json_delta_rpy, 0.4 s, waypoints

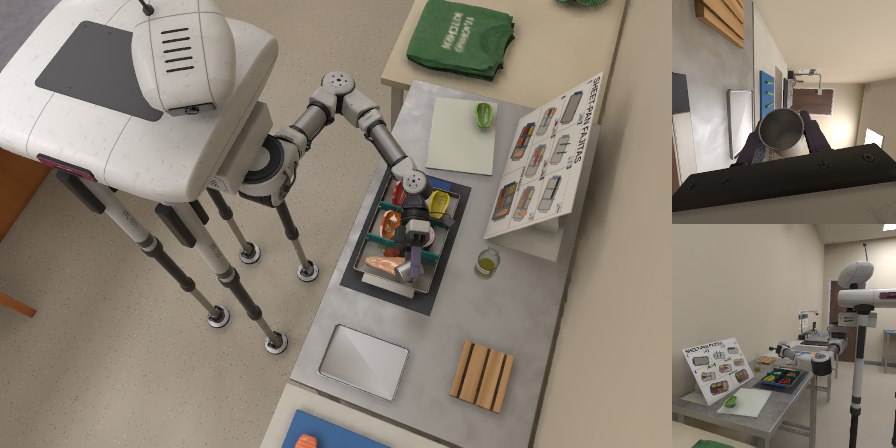R 634 -69 169, 26 -95 -15, 25 -9 96, 44. Base. Camera 722 -508 1361, -23 38 -90, 93 37 -8

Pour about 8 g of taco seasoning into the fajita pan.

{"arm": {"position": {"x": 68.5, "y": -20.9, "z": -10.6}, "rotation": {"roll": 23.1, "pitch": -28.9, "yaw": -14.4}, "grip": 0.31}, "base": {"forward": 0.2, "left": 0.0, "turn_left": 0.0}}
